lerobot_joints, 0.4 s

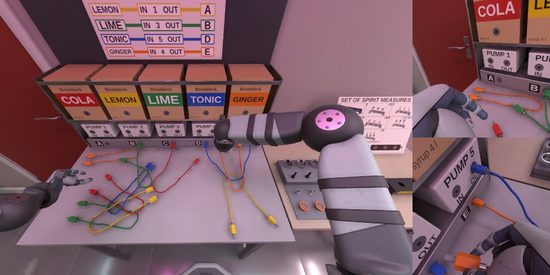R joints 116 8 54 92 58 9 102, 603 -48 142, 62 51 -60, 10 -81 -58, 5, tips 12 28 104, 17 52 106, 6 38 53, -8 37 46. L joints 134 113 69 139 73 29 -4, 403 415 189, 53 -37 -77, -57 -82 0, 18, tips 13 -18 104, 13 -60 105, 5 -37 62, -8 -34 56. Torso joints 813. Base. Head 0 45. Camera 135 3 648, 71 0 -71, 0 -100 0
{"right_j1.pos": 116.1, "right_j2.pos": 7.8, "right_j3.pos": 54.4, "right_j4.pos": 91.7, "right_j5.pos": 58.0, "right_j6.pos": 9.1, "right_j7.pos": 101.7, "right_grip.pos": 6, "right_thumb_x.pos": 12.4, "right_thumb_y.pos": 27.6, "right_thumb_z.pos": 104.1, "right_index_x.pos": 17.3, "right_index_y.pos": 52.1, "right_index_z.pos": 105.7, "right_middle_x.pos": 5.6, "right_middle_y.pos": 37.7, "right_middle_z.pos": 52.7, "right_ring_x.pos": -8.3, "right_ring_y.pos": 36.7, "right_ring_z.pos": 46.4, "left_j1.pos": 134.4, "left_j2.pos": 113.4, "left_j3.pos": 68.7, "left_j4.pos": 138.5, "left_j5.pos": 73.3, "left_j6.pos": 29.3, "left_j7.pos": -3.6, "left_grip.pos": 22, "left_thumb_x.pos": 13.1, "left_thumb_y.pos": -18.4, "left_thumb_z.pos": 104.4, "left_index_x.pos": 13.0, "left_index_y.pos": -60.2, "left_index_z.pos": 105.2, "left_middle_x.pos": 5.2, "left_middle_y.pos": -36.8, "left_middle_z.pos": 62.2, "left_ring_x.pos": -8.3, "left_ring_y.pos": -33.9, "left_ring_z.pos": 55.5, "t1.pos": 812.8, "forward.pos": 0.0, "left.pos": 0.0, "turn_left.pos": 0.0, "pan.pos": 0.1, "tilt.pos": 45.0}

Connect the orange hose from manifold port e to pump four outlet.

{"right_j1.pos": 110.8, "right_j2.pos": -1.0, "right_j3.pos": 52.8, "right_j4.pos": 72.6, "right_j5.pos": 59.0, "right_j6.pos": 2.9, "right_j7.pos": 100.4, "right_grip.pos": 0, "right_thumb_x.pos": 17.0, "right_thumb_y.pos": 50.6, "right_thumb_z.pos": 94.9, "right_index_x.pos": 16.9, "right_index_y.pos": 29.1, "right_index_z.pos": 94.9, "right_middle_x.pos": 5.5, "right_middle_y.pos": 37.7, "right_middle_z.pos": 52.7, "right_ring_x.pos": -8.3, "right_ring_y.pos": 36.3, "right_ring_z.pos": 46.7, "left_j1.pos": 134.4, "left_j2.pos": 113.4, "left_j3.pos": 68.8, "left_j4.pos": 138.7, "left_j5.pos": 73.5, "left_j6.pos": 29.2, "left_j7.pos": -3.5, "left_grip.pos": 22, "left_thumb_x.pos": 13.0, "left_thumb_y.pos": -17.8, "left_thumb_z.pos": 104.5, "left_index_x.pos": 12.9, "left_index_y.pos": -60.0, "left_index_z.pos": 105.2, "left_middle_x.pos": 5.2, "left_middle_y.pos": -36.9, "left_middle_z.pos": 62.4, "left_ring_x.pos": -8.3, "left_ring_y.pos": -33.9, "left_ring_z.pos": 55.4, "t1.pos": 812.8, "forward.pos": 0.2, "left.pos": 0.1, "turn_left.pos": 0.0, "pan.pos": 0.1, "tilt.pos": 45.0}
